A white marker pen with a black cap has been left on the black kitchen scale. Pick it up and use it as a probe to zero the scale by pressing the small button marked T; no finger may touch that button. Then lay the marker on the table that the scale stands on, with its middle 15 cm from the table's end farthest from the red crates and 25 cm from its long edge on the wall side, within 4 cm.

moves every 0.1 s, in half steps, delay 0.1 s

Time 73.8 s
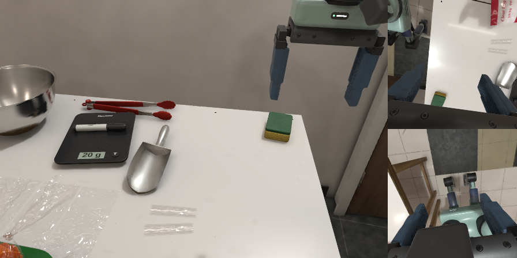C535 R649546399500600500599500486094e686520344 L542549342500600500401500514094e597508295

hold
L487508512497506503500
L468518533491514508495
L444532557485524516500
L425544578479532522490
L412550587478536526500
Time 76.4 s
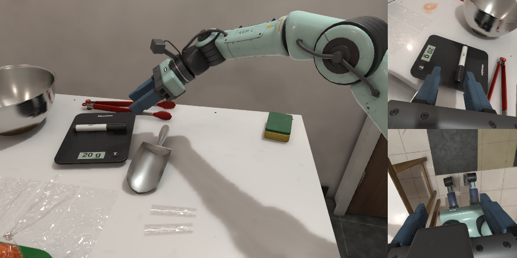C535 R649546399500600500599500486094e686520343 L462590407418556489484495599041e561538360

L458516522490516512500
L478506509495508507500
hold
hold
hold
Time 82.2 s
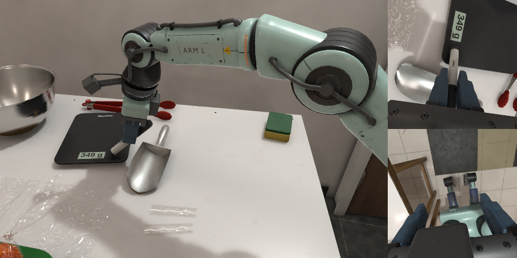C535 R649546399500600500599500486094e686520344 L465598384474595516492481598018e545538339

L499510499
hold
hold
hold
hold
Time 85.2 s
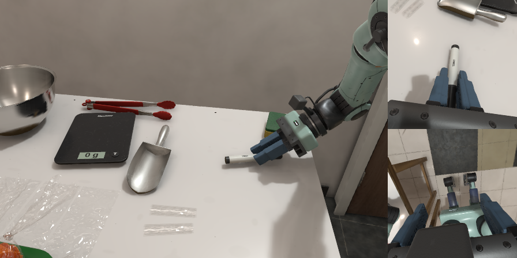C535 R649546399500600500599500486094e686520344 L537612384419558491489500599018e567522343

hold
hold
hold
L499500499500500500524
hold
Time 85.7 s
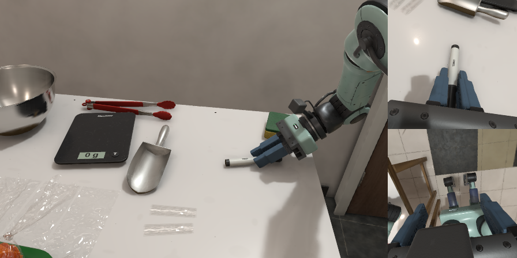C535 R649546399500600500599500486094e686520344 L537613384419558491488500599018e565523344

hold
L500500500
L500498500500500500508
L500482500
L500460500500500500537
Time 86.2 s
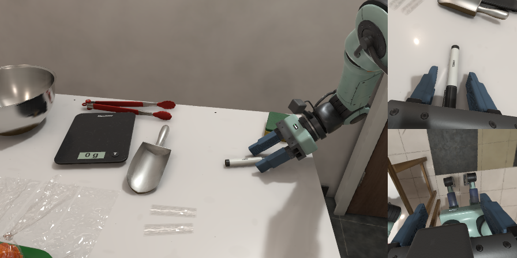C535 R649546399500600500599500486094e686520344 L537613384419558491489500599050e565523343

L503424500
L507396502500500500514
L513374502
L517368503
L520378504
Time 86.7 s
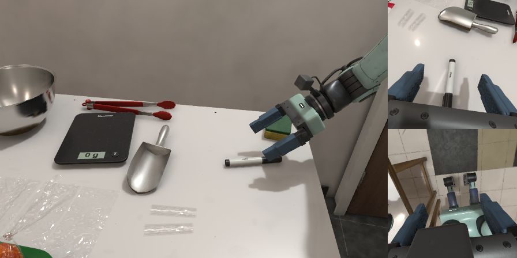C535 R649546399500600500599500486094e686520344 L538597384419558490488501599094e585513337

L520396504
L513430502
L507460502
hold
hold
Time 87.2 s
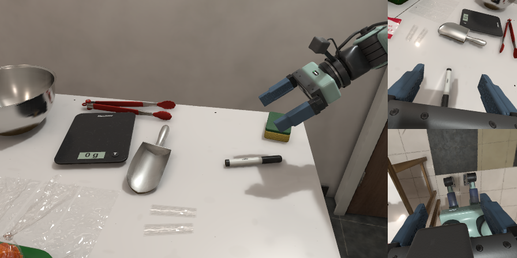C535 R649546399500600500599500486094e686520344 L540581385419559491489500599094e602508328

hold
hold
hold
hold
hold
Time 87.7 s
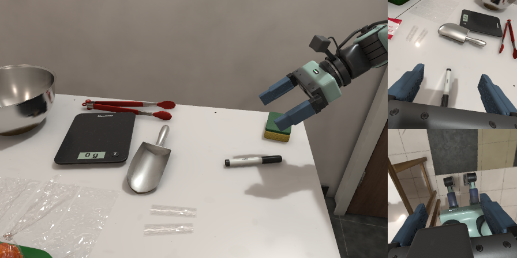C535 R649546399500600500599500486094e686520344 L540581385419558491488500599094e602508328

hold
hold
hold
hold
hold
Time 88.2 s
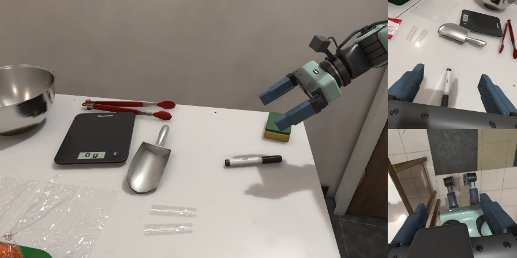C535 R649546399500600500599500486094e686520344 L540581385419558491488500599094e602508328

done
